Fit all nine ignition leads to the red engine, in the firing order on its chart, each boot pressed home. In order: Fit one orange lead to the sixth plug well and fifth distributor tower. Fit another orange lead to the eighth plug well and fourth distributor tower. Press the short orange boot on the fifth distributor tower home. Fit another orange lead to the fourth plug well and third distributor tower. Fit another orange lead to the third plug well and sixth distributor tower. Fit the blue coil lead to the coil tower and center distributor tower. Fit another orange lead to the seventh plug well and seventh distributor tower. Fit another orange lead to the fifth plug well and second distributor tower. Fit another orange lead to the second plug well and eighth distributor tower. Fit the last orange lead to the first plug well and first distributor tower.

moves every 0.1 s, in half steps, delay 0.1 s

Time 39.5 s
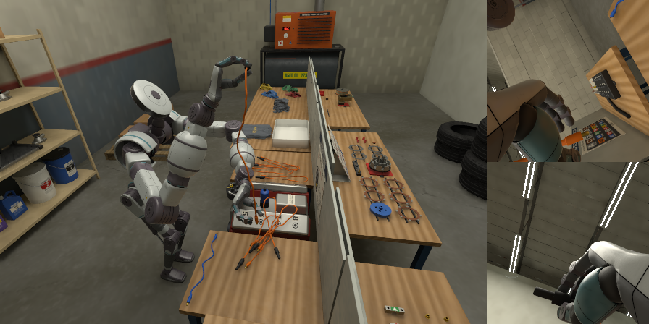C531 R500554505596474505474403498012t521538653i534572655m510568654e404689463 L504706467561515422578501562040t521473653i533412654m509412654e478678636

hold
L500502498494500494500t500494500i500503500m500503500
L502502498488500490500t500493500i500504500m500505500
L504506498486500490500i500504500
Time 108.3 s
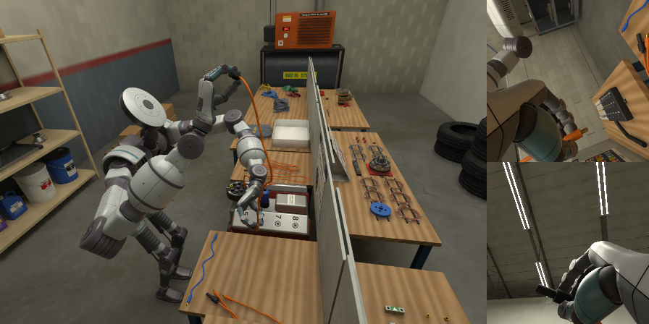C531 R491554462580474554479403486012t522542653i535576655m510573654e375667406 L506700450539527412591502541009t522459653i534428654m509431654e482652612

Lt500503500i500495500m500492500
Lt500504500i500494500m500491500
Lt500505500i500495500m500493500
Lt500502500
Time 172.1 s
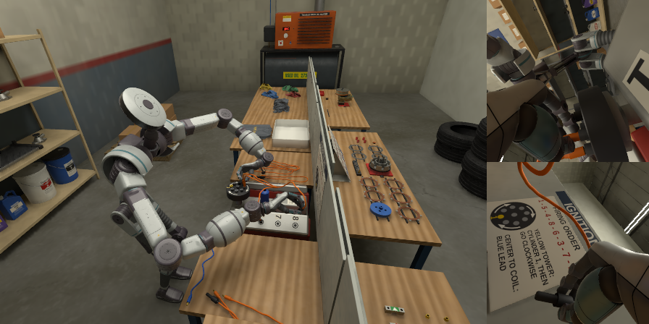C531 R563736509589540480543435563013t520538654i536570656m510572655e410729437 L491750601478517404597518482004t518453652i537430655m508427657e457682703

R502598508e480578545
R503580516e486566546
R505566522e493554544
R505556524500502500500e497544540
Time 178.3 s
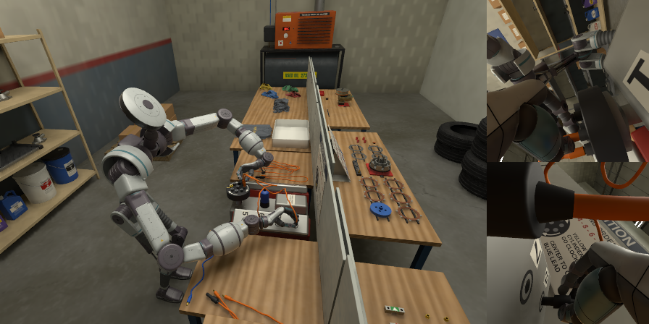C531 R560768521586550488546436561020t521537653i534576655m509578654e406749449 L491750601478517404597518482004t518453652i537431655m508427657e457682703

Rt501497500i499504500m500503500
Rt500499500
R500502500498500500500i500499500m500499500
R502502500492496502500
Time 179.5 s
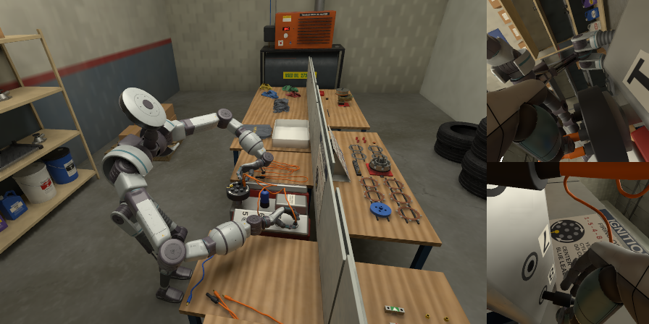C531 R560769520587548489538451578029t522533653i534583655m509582654e411735442 L491750601478517404597518481004t518453652i537431655m508427657e457682703

Rt500502500i500498500m500498500
Rt500505500i500494500m500495500
Rt500505500m500495500
Rt500505500i500494500m500495500
Rt500505500i500494500m500495500
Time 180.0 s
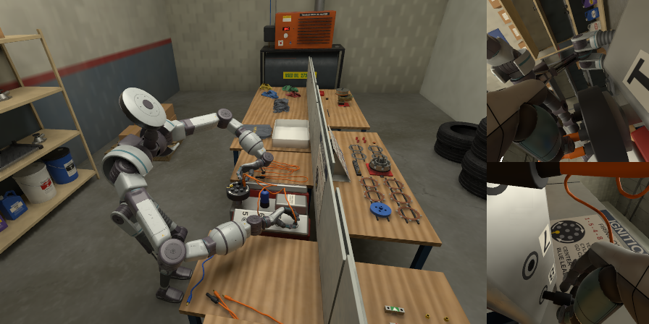C531 R561769520587549489538451578020t522537653i534577655m509578655e411735442 L491750601478517404597518482004t518453652i537431655m508427657e457682703

Rt500499500i500499500m500495500
Rm500498500
Rt500508498i499495499m499498499
Rt501515496i499492498m499496498
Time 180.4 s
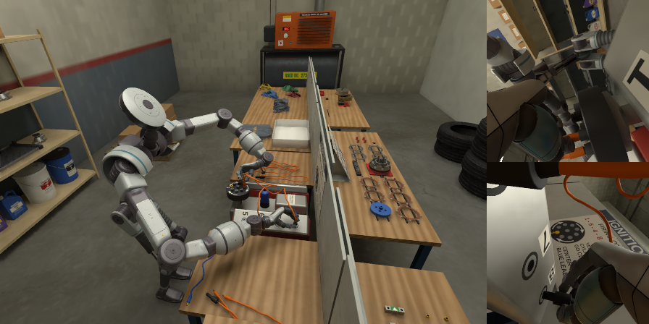C531 R560769520587549489538451578019t522536654i534576655m509574655e411735442 L491750601478517404597518482004t518453652i537431655m508427657e457682703

Rt501515496
Ri499492497m500495497
Rt501515496i499491497
Rt501516496i498490497m500494498
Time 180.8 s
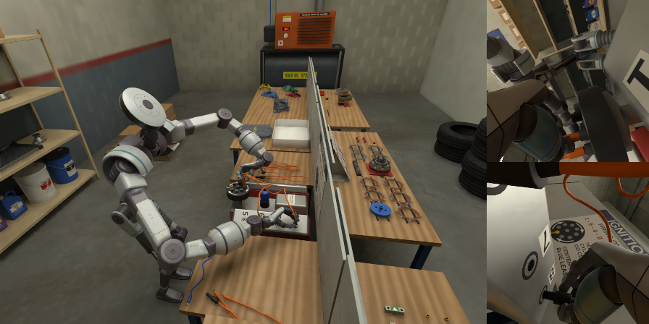C531 R561769520587549489538451578015t522539653i534575655m509573654e411735442 L491750601478517404597518482004t518453652i537431655m508427657e457682703

Rt501518495i498489497m500494498
hold
Rt502522493i498487496m499491496
R502506502t504537485i496479492m499484492
R502510506t507549475i495473488m498478488
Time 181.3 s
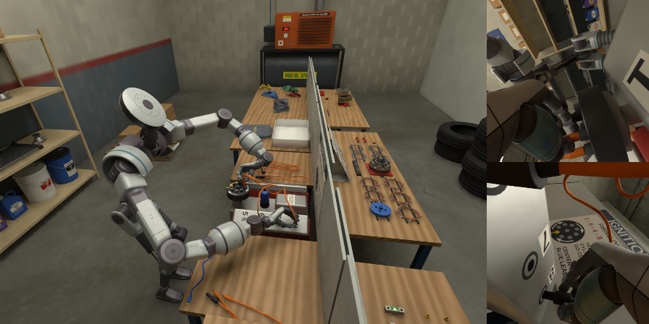C531 R561769520587548489538450578014t521540653i534575655m509573654e411735442 L491750601478517404597518482004t518453652i537431655m508427657e457682703

R502514508i495473488
R502518510t507549475i496472488
R504522512
R504526514i495473488m500479488
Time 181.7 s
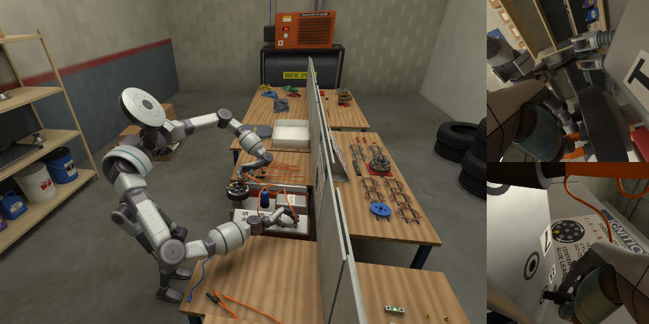C531 R561769520587548489538450578010t521540653i542572655m507569652e411737443 L491750601478517404597518482004t518453652i537431655m508427657e457682703

R501532516t507551474i487475490m500480490
R503536518
R505536518i489474489
R507540520
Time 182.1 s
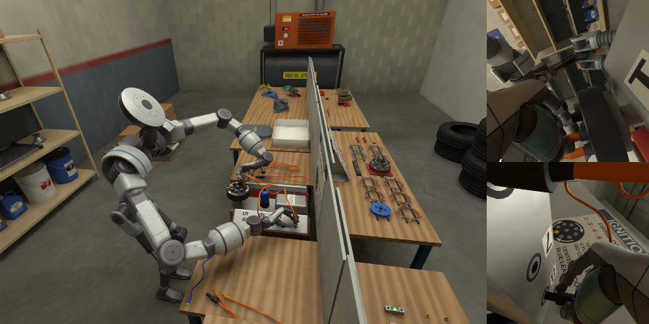C531 R560770521587548489538449577010t517542653i535575656m503569653e410739444 L491750601479517404597518482004t518454652i537431655m508427656e457682703

R507544524t511550474i494470487
R507532522
hold
R501516516
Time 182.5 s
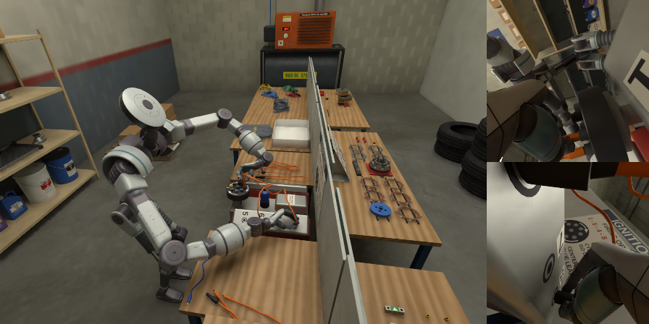C531 R561774522587548488538450578010t520541653i528576656m505567653e411741446 L491750601479517404597518482004t518454652i537431655m508427657e457682703

hold
hold
hold
hold
R502512514
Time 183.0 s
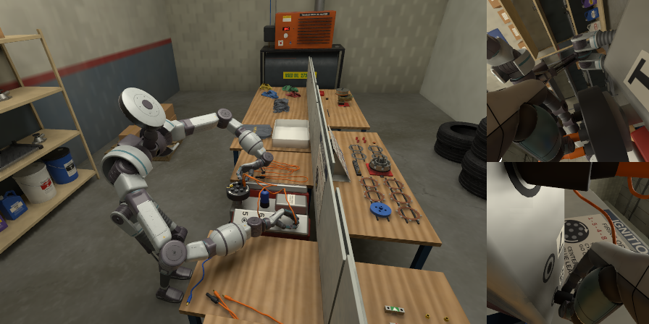C531 R561774522587548488538450578010t520541653i528576656m505567653e411741447 L491750601479517404597518482004t518453652i537431655m508427657e457682703

R502510510
R502508510
R502510510
R502512512
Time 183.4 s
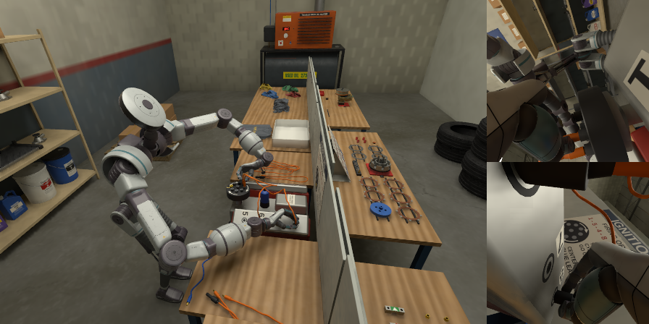C531 R561774522587548489538450578010t521541653i528576656m505567653e411740446 L491750601478517404597518482004t518453652i537431655m508427657e457682703

R502516514
R503520516
R503524518
hold
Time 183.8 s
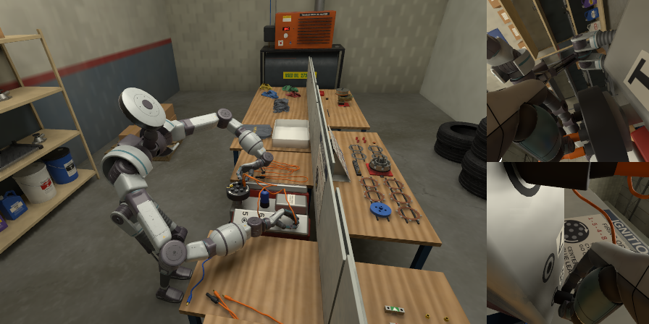C531 R561774522587548488538450578010t521541653i528576656m505567653e411742447 L491750601479517404597518482004t518453652i537431655m508427657e457682703

hold
hold
R502512510
R502506504
R502500500
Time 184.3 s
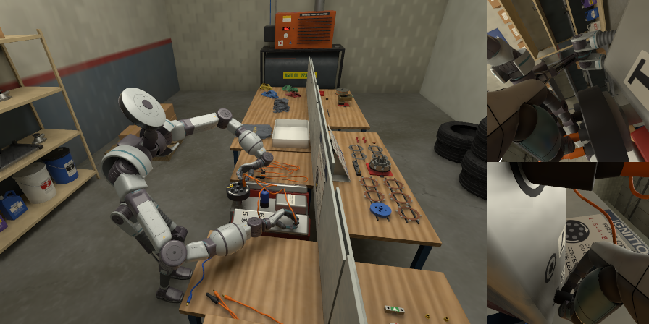C531 R561774522587548489538450578010t521541653i528576656m505567653e411741447 L491750601478517404597518482004t518453652i537431655m508427657e457682703

R502496500
R502494500
hold
hold
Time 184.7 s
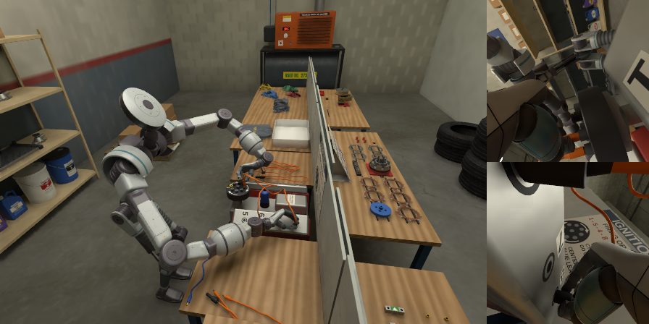C531 R561774522587549489538451578010t522541653i529576656m505566653e411740446 L491750601478517404597518482004t518453652i537431655m508427657e456682703

R500498502t506546477i500471488m502484490
R498500504t502526490i502485494m502496496
R484494503t500499499i504501498m503512501
R470486503t499490500i505509499m502518502e489480474
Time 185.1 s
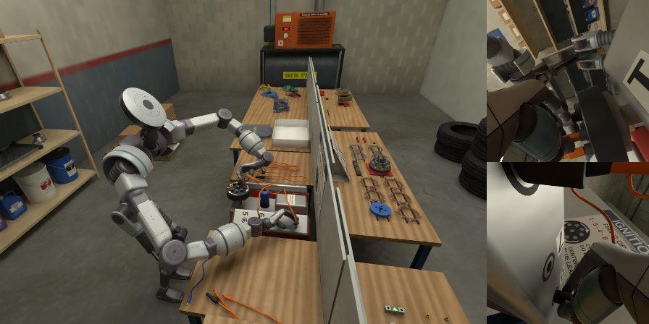C531 R561774522587549489538451578010t522541653i527576656m505567653e411740446 L491750601478517404597518482004t518453652i537431655m508427657e456682703

R456480503t498488500i503509499m502518502e481474463 L502504500
R456480489t499489500i503508500m502511501e475476463
R465484471t500496500i502503500m501503500
R471482455
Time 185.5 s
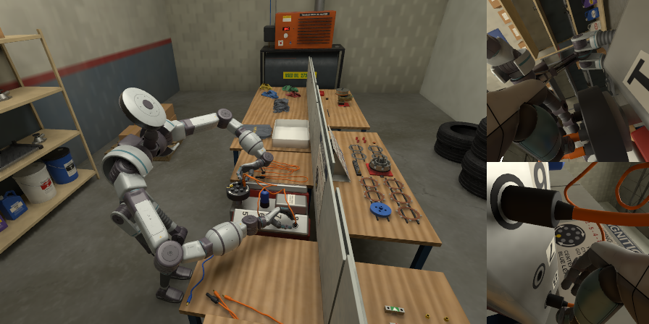C531 R553769521587548489538451578036t521530653i534586654m509587655e406734437 L491750601478517404597518482004t518453652i537431655m508427657e457682703

R474480443t500501500i500499500
R476476437m500499500
R478470425
R479464413
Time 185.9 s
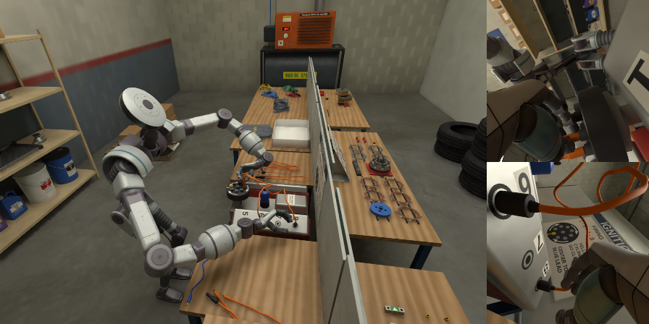C531 R547764509587549489538451578035t521530653i534585654m509586654e397729429 L491750601478517404597518482004t518453652i537431655m508427657e457682703

R479456407
R477452411
R475440421
R470428433
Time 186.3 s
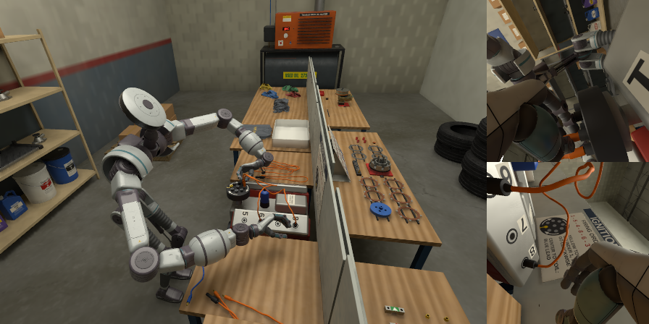C531 R542754490587549489538451578035t521530653i534585654m509585654e387720419 L491750601478517404597518482004t518453652i537431655m508427657e457682703

R466418445
R466418453
R471428463
R479446471
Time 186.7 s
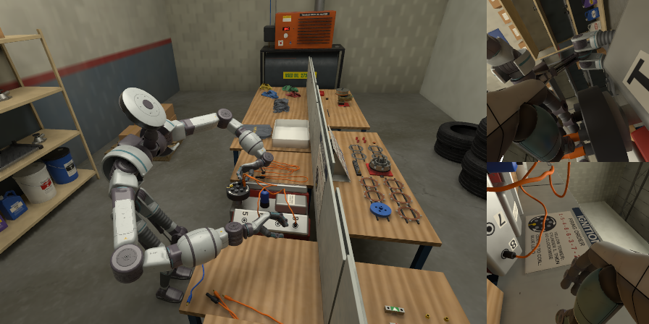C531 R535737478587548489538451578035t521530653i534585654m509585654e378705411 L491750601478517404597518482004t518453652i537431655m508427657e457682703

R490470486
R498492494
hold
hold
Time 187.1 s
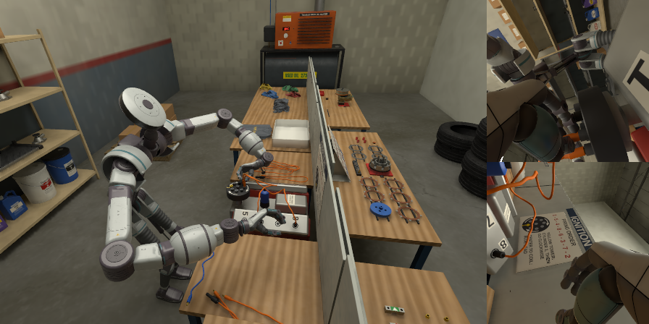C531 R533732476587549489538451578035t521530653i534585654m509585654e376701409 L491750601478517404597518481004t518453652i537431655m508427657e457682703

Lt510453475i491526488
L504500502t508465484i493519491m499522488
L507494516t505489496i496504497m500506495
L511486532t503507501i498491500m501495498
L511474540t503512501i499488500m503493498
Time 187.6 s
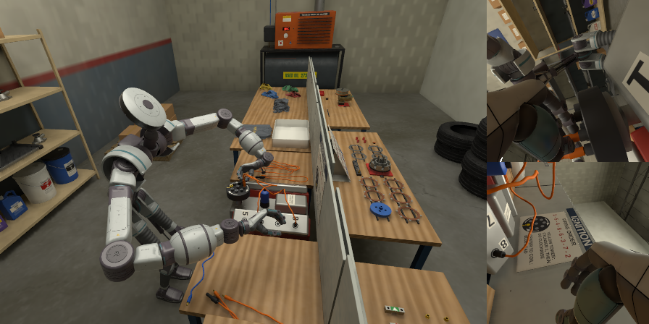C531 R533732475587549489538451578035t521530653i534585654m509585654e376701409 L491750602478517404597518481002t519452652i535432654m506427656e456682704

L507470536500498500500t500510503i500494501m502497501
L503454530500496498500t500505501i500499500m501499501
L499446524500492498500t500504500i500498500m500498500
L494460512500486496500t500506500i500495500m500495500e459476541
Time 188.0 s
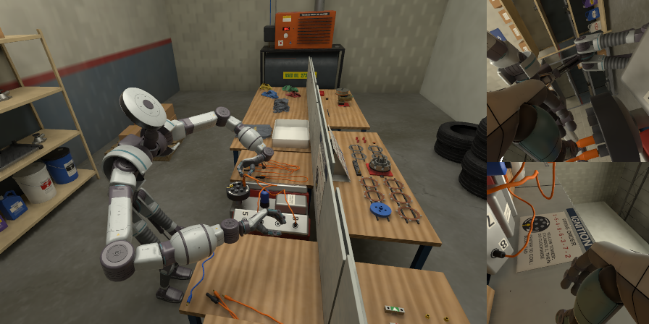C531 R533732476587549489538451578035t521530653i534585654m509585654e377701409 L493741610481518403597517484015t522459653i534424654m509424655e450678711

L486484504500482494500e457484541
L484498497500478492500t500502500e455490540
L484502497500478492500e453496540
L486500496500478492500
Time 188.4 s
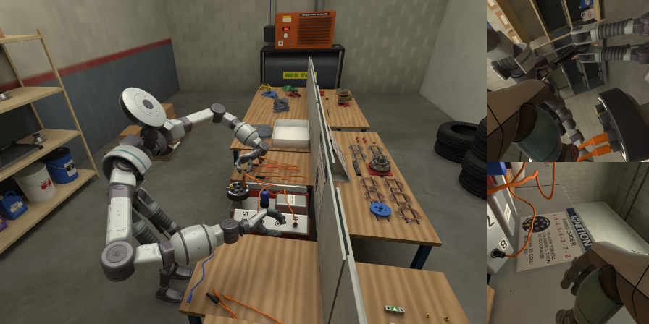C531 R533732476587549489538451578035t521530653i534585654m509585654e376701409 L491738610496519402599512498025t521465653i534420654m509420654e440675719

L484502495500478492500
L484502495500478492500
L484502495500478492500
L484502495500478492500
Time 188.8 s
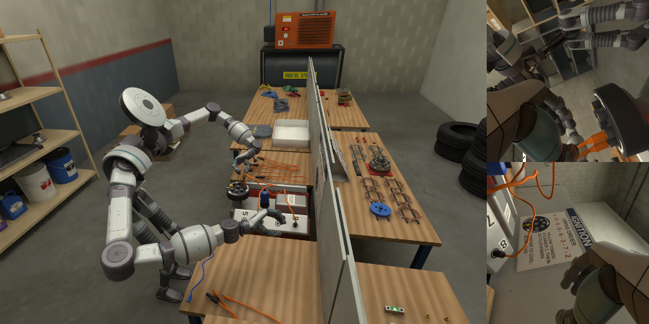C531 R533732476587549489538451578035t521530653i534585654m509585654e376701409 L489738609513519403599506514025t521465653i534420654m509419654e430676727

L484502493500478494500
L486504490500478494500
L491502484500480494500
L501502472500488496500
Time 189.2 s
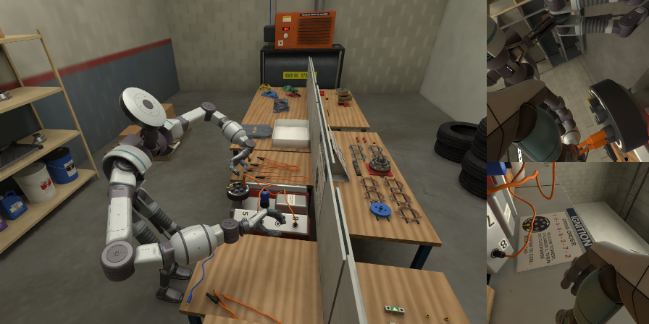C531 R533732476587549489538451578035t521530653i534585654m509585654e376701409 L487739607529518406595501530025t521465653i534420654m509419654e421677732

L509500466
L509500474
hold
hold
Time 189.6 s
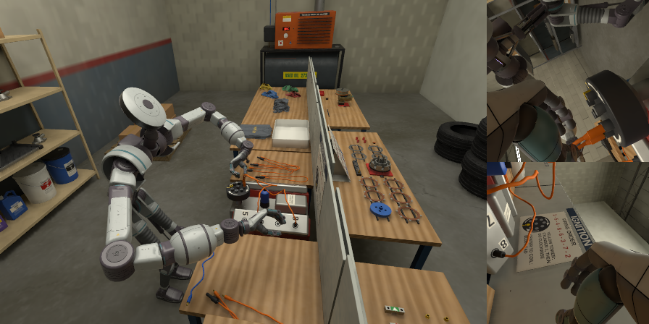C531 R533732476587549489538451578035t521530653i534585654m509585654e376701409 L488739602532518407594500533025t521465653i534419654m509419654e424677730

hold
hold
hold
L509520476
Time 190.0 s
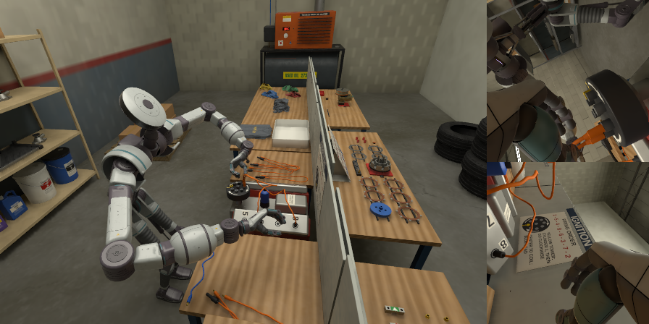C531 R533732476587549489538451578035t521530653i534585654m509585654e376701409 L488739602532518407594500533025t521465653i534419654m509419654e424677730

L513538456e549506470
L516548447e557508464
L516542452
L509526472
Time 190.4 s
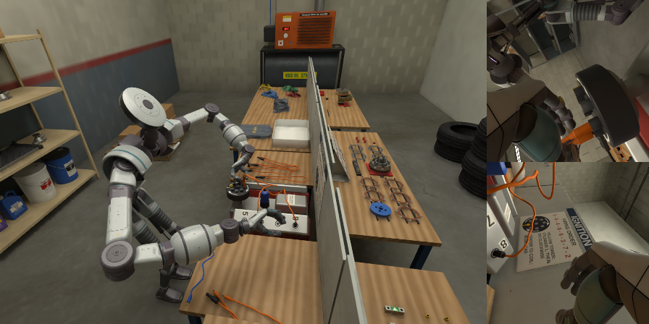C531 R533732476587549489538451578035t521530653i534585654m509585654e377701409 L491746594532518407595500533025t521465653i534420654m509419654e435679724

L502506492
hold
Lt500499500i500501500m500502500
Lt500495500i500505500m500505500
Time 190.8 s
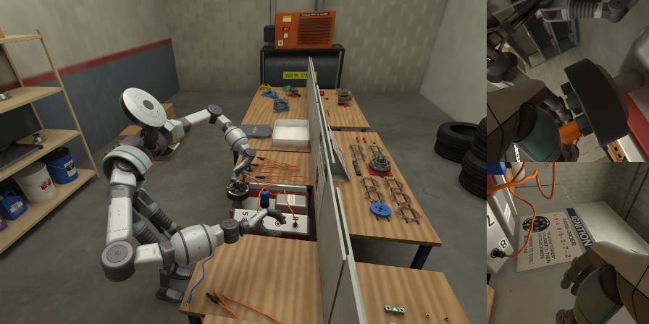C531 R533732476587549489538451578035t521530653i534585654m509585654e377701409 L491748591532518407594500533025t521465653i534420654m509419654e436680723

hold
Lt500496500i500505500m500505500
Lt500496500i500505500m500505500
Li500505500m500505500
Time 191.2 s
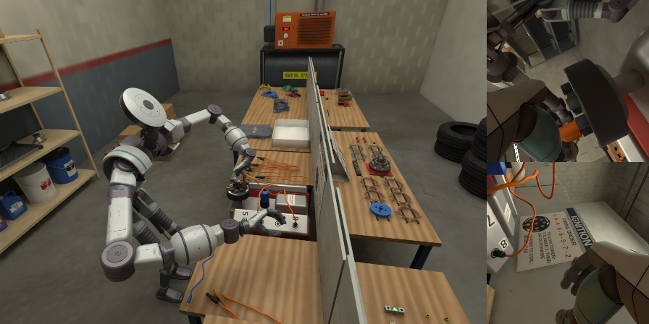C531 R533732476587549489538451578035t521530653i534585654m509585654e377701409 L491748591532518407594500533014t522460653i534425655m509425654e436680723

Lt500496500i500501500m500505500
Lt500501500i500499500m500505500
Lt500497499i499504499m500501499
Lt501489497i499508498m500505497
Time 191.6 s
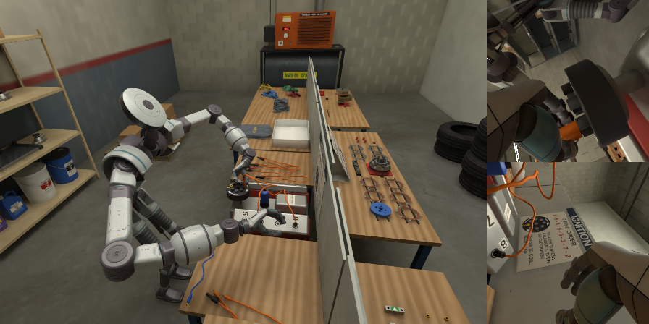C531 R533732476587549489538451578035t521530653i534585654m509585654e377701409 L491748591532518407594500533011t522459654i534425655m509429655e436680723

Lt501487497i499509498m499506497
Lt501488497
Lt501488497
Lt501486496i498509497m500507497
Lt501484495i498510497m500508497
Lt501482494m499508496
Li498511496
Lm499508496
hold
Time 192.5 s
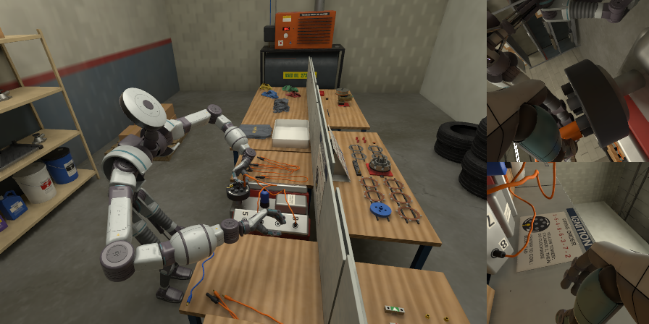C531 R533732476587549489538451578035t521530653i534585654m509585654e377701409 L491748591532518407594500533008t522457653i534428655m509430655e436680723

Lt502479493i498512496m500510495
L502500500498498502500t504465485i496520492m499517491
L504498500498498508500t507451474i495527488m498524486
L506496502498500510500i494527488
L506496500496500510500
L506494500496500510500
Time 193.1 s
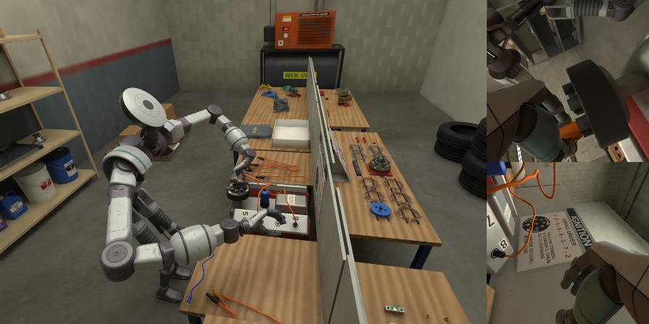C531 R533732476587549489538451578035t521530653i534585654m509585654e377701409 L491748592531518407594506533006t522455653i533428655m508430655e436680722

L506494502498500510500t506452474i493527488m499525486
L508498502498500506500
L508502500
L506504500t507452474i496528487m499526485
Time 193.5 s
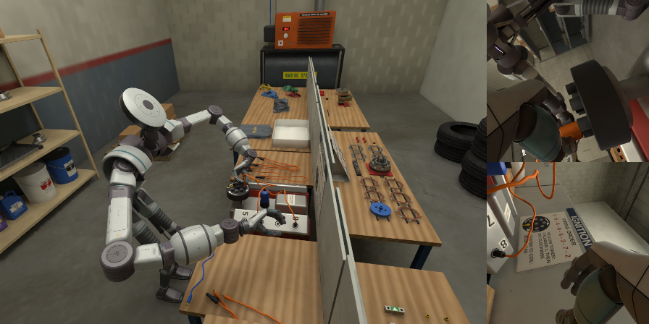C531 R533732476587549489538451578035t521530653i534585654m509585654e377701409 L492748592530519406594512533006t521455653i532428655m508429655e437681722

L508508500
L508510500
L510514500
L510518500
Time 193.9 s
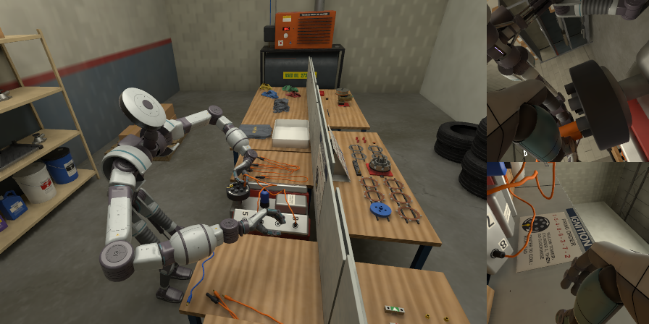C531 R532732476587549489538451578035t521530653i534585654m509585654e377701409 L492748592530518406594512532006t521455653i532428655m508429655e438682721

L510522500
L510524500
L512526500
L512524500
